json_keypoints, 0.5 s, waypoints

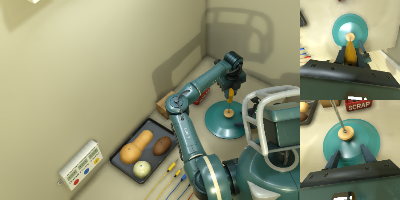R 465 -70 37, 50 56 -66, 74 -67 -1, 64. L 498 -27 197, 1 0 -100, 18 -98 0, 27. Base. Camera -491 410 1552, 62 -6 -78, -23 -97 -11
{"right": {"points": [404.7, -137.0, 116.3, 434.1, -41.6, 37.6, 496.0, -97.9, 37.0]}, "left": {"points": [497.1, -27.9, 317.4, 502.2, -50.6, 197.4, 493.8, -4.3, 197.5]}, "base": [0.0, 0.0, 0.000]}

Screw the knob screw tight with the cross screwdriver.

{"right": {"points": [405.3, -136.6, 111.6, 433.6, -41.5, 32.2, 495.8, -97.5, 31.4]}, "left": {"points": [497.7, -28.2, 326.5, 503.2, -36.6, 206.5, 492.2, -19.9, 206.5]}, "base": [0.2, 0.2, 0.000]}
